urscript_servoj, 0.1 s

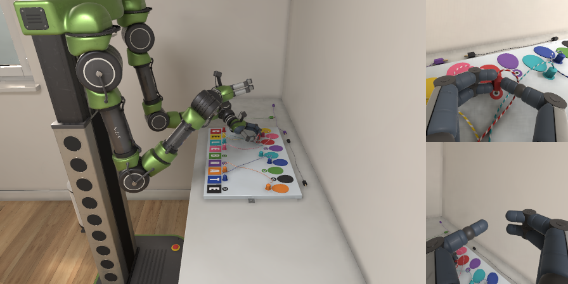R joints -15 0 137 60 -73 34, 518 36 1245, 82 55 13, 49 -81 32, 25, tips 0 -22 129, 12 21 130, -12 21 131. L joints 23 0 93 71 -86 13, 602 231 911, 88 -32 -34, -37 -93 -9, 6, tips 0 13 128, 12 -8 130, -12 -12 130. Torso joints 647. Base. Camera 424 -1072 1629, -3 87 -50, 100 2 -3
servoj([-0.2594, -0.0055, 2.3974, 1.0537, -1.2701, 0.5895]) # right
rq_move(204) # right
set_thumb([0.000, -0.022, 0.129]) # right
set_index([0.012, 0.021, 0.130]) # right
set_middle([-0.012, 0.021, 0.131]) # right
servoj([0.3988, -0.0074, 1.6293, 1.2436, -1.5079, 0.2349]) # left
rq_move(242) # left
set_thumb([0.000, 0.013, 0.128]) # left
set_index([0.012, -0.008, 0.130]) # left
set_middle([-0.012, -0.012, 0.130]) # left
set_torso([0.647])
set_base([0.000, 0.000, 0.0000])

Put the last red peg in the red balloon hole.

set_middle([-0.012, 0.020, 0.131]) # right
servoj([0.3990, -0.0026, 1.6004, 1.2451, -1.5013, 0.2094]) # left
rq_move(255) # left
set_thumb([0.000, 0.011, 0.127]) # left
set_index([0.012, -0.006, 0.129]) # left
set_middle([-0.012, -0.010, 0.129]) # left
set_base([0.000, 0.000, 0.0002])
